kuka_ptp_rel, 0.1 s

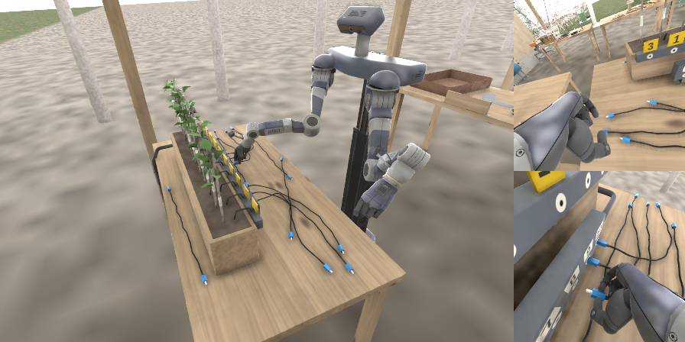R joints -41 55 78 64 -69 -62 84, 615 -210 43, 36 27 -89, -1 -96 -29, 4, tips 18 33 106, 19 58 107, 7 45 62, -10 42 56, -22 42 51. L joints 56 44 6 84 32 -104 -21, 423 543 219, 10 -28 -95, -94 -34 0, 16, tips 17 -25 107, 17 -68 107, 7 -44 74, -10 -40 66, -21 -39 59. Torso joints 687. Base. Camera 990 1062 854, -30 -78 -55, -92 39 -5

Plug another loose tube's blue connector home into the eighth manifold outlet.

R: PTP_REL {A1 1.00, A2 0.37, A3 -0.49, A4 -1.35, A5 -0.17, A6 0.39, A7 0.54}
R: GRIP(0.0)
L: GRIP(15.8)
